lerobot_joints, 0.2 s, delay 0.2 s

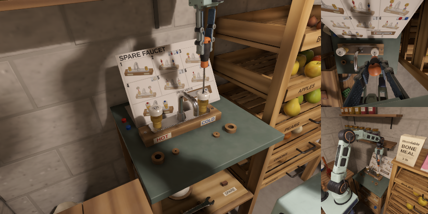R joints -15 25 -26 88 12 70 -28, 537 -33 299, -1 1 -100, 26 -97 -1, 31. Torso joints 402. Base. Camera 24 357 474, 78 -32 -54, -43 -90 -8
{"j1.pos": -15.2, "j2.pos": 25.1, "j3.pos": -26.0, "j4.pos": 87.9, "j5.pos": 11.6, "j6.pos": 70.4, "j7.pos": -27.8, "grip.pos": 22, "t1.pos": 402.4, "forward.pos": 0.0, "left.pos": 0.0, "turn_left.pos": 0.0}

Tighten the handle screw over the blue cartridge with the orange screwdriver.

{"j1.pos": -22.6, "j2.pos": 26.2, "j3.pos": -36.9, "j4.pos": 89.2, "j5.pos": 16.9, "j6.pos": 69.9, "j7.pos": 20.8, "grip.pos": 0, "t1.pos": 401.9, "forward.pos": -0.1, "left.pos": -0.1, "turn_left.pos": 0.0}
